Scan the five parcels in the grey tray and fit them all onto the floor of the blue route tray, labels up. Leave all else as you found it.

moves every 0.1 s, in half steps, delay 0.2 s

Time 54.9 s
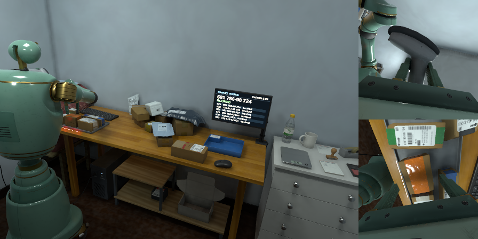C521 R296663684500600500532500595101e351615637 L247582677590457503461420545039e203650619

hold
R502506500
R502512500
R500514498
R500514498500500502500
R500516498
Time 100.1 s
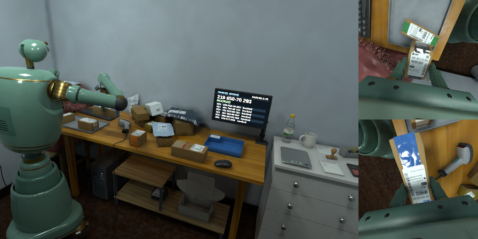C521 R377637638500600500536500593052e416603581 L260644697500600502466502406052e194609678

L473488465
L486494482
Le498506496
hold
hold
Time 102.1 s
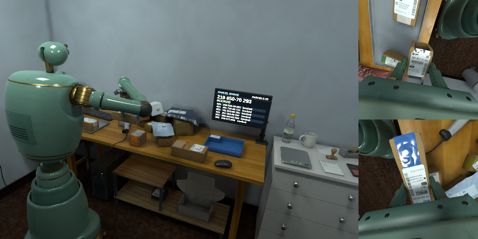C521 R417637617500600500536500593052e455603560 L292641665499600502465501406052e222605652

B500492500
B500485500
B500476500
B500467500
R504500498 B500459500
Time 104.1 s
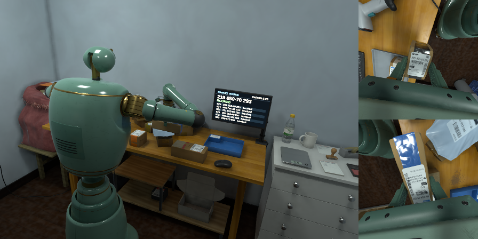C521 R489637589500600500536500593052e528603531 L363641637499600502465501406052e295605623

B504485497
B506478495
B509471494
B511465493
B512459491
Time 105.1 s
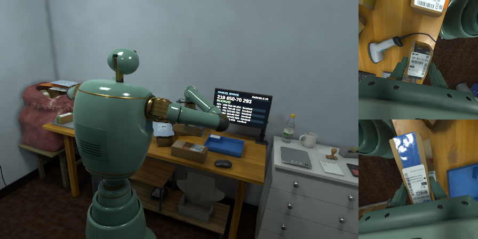C521 R525637580500600500540500592052e558603522 L402641635499600502461501408052e329605623

B519432486
B519431486
B520430486
B520429485
B520429485
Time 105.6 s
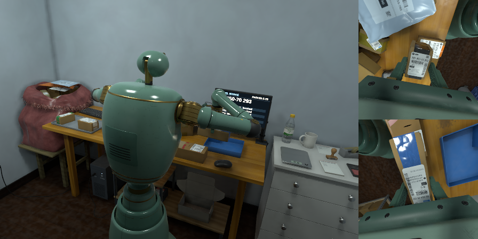C521 R569637568500600500545500589052e602603507 L449641629499600502456501410052e379605622

B520430486
B519433486
B518435487
B518438487
B517442488
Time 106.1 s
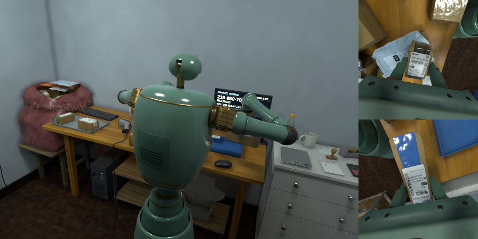C521 R605637556500600500550500587052e632603495 L488641623499600502451501413052e414605619

B515447489
B513452490
B512458491
B511464492
B509470494
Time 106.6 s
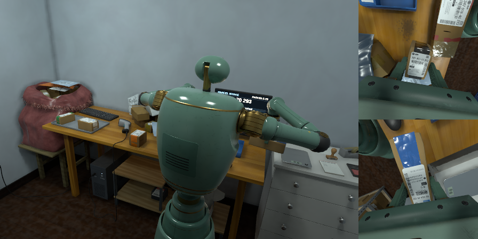C521 R639637543500600500553500585052e666603479 L525641615499600502448501415052e455605614

B507476495
B505483497
B502491498
hold
hold
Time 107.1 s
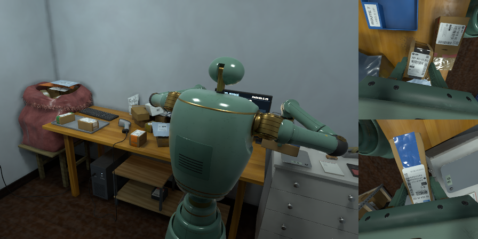C521 R651637538500600500555500584052e677603473 L538641612499600502446501416052e468605612

hold
hold
R492502509
R478506523500498500500
R460512543500496500500
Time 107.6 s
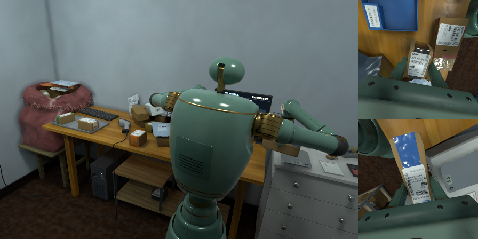C521 R651637538500600500555500584052e677603473 L538641612499600502446501416052e468605612

R446516560500494500500
R438520569500492500500
R435522572502492499500e472530595
R433524573502494499500
R432524574503494500500
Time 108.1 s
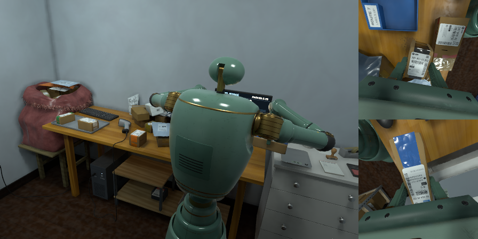C521 R636643554500600500550500587052e673609496 L538641612499600502446501416052e468605612

R433524573501492502500
R433526573501492502500e445532581
R433528573503492500500e437536575
R433530573502492499500e432534569
R435532572502492499500
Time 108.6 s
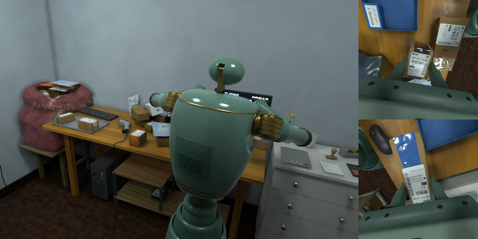C521 R618650574500600500544500590052e659616518 L538641612499600502446501416052e468605612

R435534572503494500500
R436536571503494500500
R438538569503494500500e409534547
R439540568e405534539
R444540561503496500500
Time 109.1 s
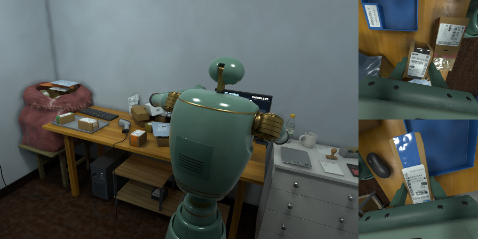C521 R602659591500600499539501592052e643622531 L538641612499600502446501416052e468605612

R459532544503496500500
R475520529
R490510513
hold
hold
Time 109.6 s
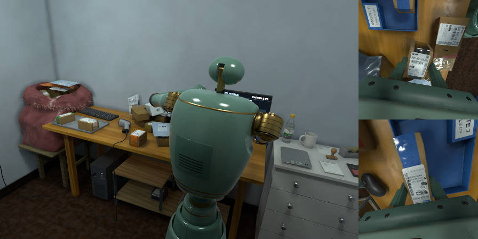C521 R591668603500600500536500593052e622626540 L538641612500600502446501416052e468605612

R499498498
hold
R499504493500498500500
R500512487501498502500
R501524489
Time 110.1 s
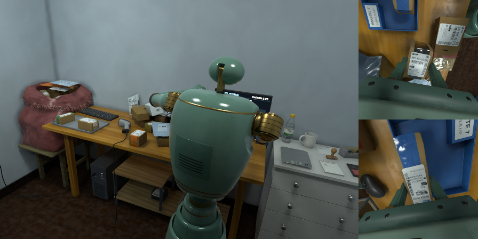C521 R591668603500600500536500593052e623627539 L538641612500600502446501416052e468605612

R502532496
R503532497
R503528495500500500500
R505526493
R503522495
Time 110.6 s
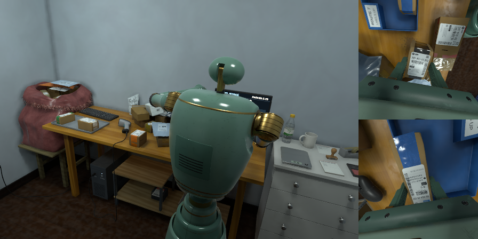C521 R592675602499600500536500593052e623630537 L538641612500600502446501416052e468605612

R502518496
R499514498
hold
hold
hold
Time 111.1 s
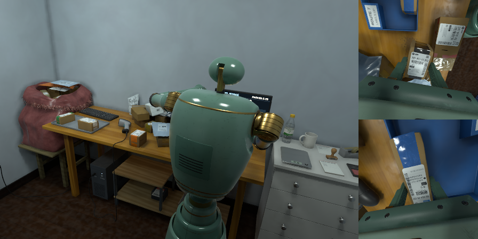C521 R592681601500600500536500593052e622633535 L538641612500600502446501416052e468605612

R500500500501500502515
hold
hold
hold
hold
hold
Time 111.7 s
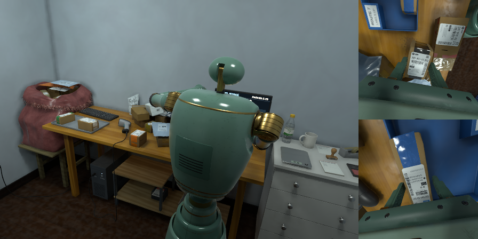C521 R592681601499600501536500593067e622633535 L538641612500600502446501416052e468605612

R500482497
R500460497
R502430496
R508410488497502500500 L503498500
R530418465497514500500 L515500506500498500500
R553438438497528500500 L535504510502496499500
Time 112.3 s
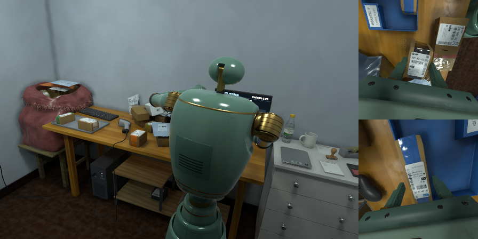C521 R592673600499600501536499593067e624631536 L538641612500600502446501416052e468605612

R568456423498536501500 L563508520503494497500
R575464418498538501500e601472443 L587512530504492499500
R575468418496536501500e593468436 L599516535504490499500
R575466418496536501500e586462432 L603518537505490496500
R573466416497538500500e581458425 L603518537506488495500
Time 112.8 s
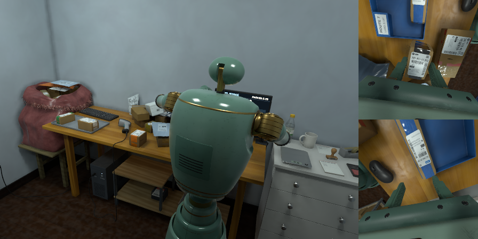C521 R606657586499600502557499582067e646622528 L550643616500600502450502414052e480608616

R573466416497538500500e573458419 L603520537506488495500
R573466416496536501500e564456414 L603524537505490496500
R573466416496536501500e557456409 L600526537505492496500
R573466416497538500500e549458402 L599528535505494496500
R573466419497538500500 L591532531505494496500
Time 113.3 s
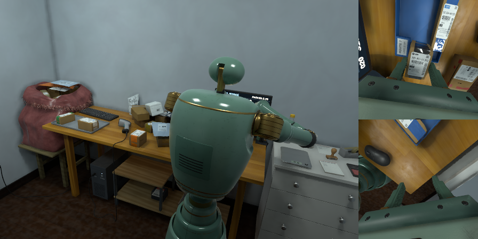C521 R626648565500600501581500559067e667612508 L578649627501600505459505409052e507614615

R572466420497536500500 L569526524
R567468424498534501500 L543518514505496496500
R553474441498526501500 L519508508
R532484460497518500500 L505502503
R516492482499510498500 L500500503500500500500
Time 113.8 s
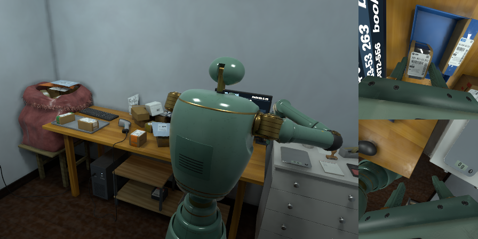C521 R645639544500600501595500530067e677601481 L598656634503600508463508407052e529617608

hold
hold
hold
L505504496
L511512494
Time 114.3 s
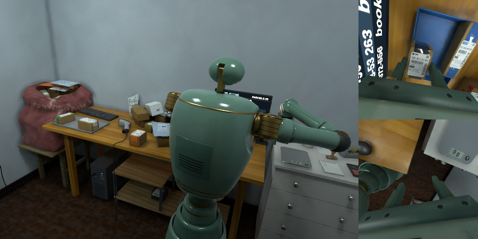C521 R650637539500600500598500522067e678598474 L599656634503600508464509407052e529617608

L509522495
L502530499499500498500
L499536498
L497536500
L497534500
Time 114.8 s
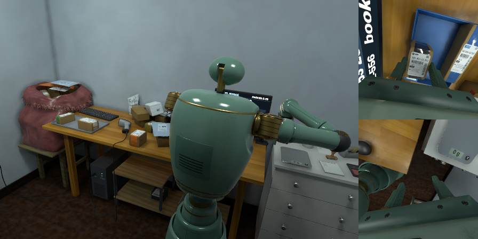C521 R650637539500600500598500522067e678598474 L600662634504600507464508407052e531619607

L497532503
L495534504
L494536505
L495528504
L497522503
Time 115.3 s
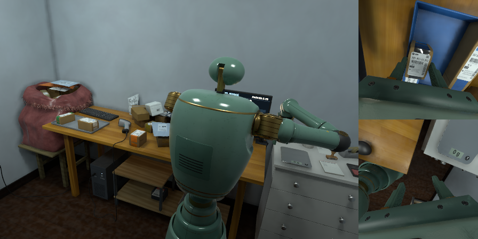C521 R650637539500600500598500522067e678598474 L600672635504600507464508407052e530623605

L497524503
hold
R501500502 L496522501
hold
L496520501
L497508500
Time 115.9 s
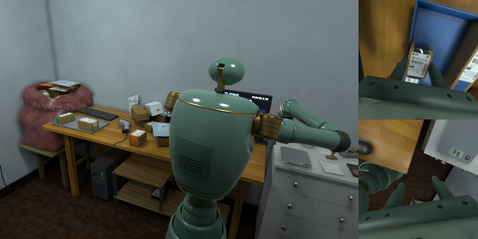C521 R650637538500600500598500522067e678598474 L600672635504600507464508407052e531623604

L497496500
L496492501
L491494502
L492498499
L497502500
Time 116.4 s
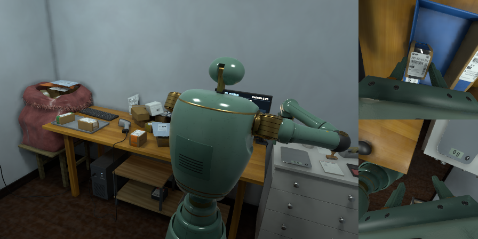C521 R650637539500600500598500522067e678598474 L599672635504600507464508407052e530623605

hold
hold
L499498498
hold
L499500498500502500511
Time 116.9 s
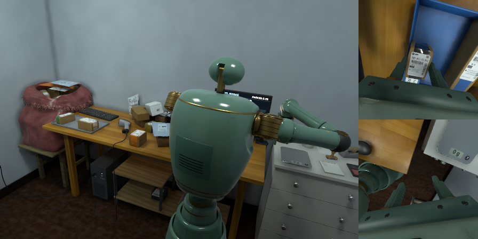C521 R650637539500600500598500522067e678598474 L599672635504600507464508407052e529624605

hold
hold
hold
hold
hold
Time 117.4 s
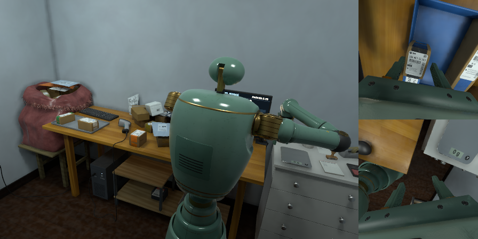C521 R650637539500600500598500522067e678598474 L599672635504600507463508407063e529624605

L500498500500498500517
hold
hold
L499500498
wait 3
L500484500
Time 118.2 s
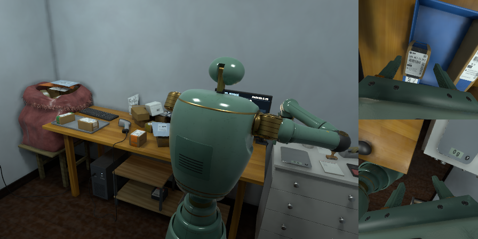C521 R650637539500600500598500522067e678598474 L599672635504600507464508407080e529624605

L499468498
L496442498
L486424496
L457428486498490501500
L428444476497480503500
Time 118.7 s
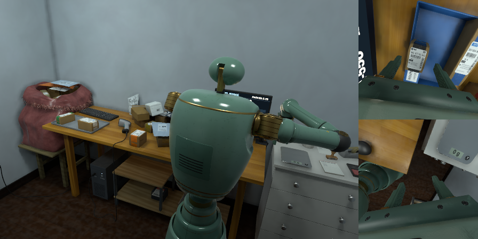C521 R650637539500600500598500522067e678598474 L597661635504600508464509407080e527620607

L412460472496476501500
L408466467496476501500
L407468465494476502500
L407468465494476502500
L406468468494474502500
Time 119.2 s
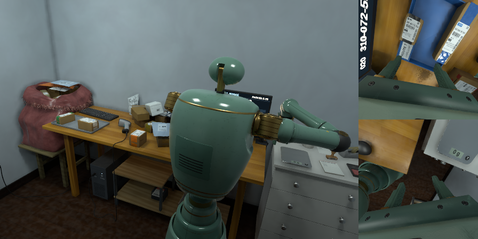C521 R650637539500600500598500522067e678598474 L576650627503600506483507402080e505615615

L406468468493474504500e413464507
L405468467494476502500
L407468465494476502500
L411470467494476502500
L418472469494478502500
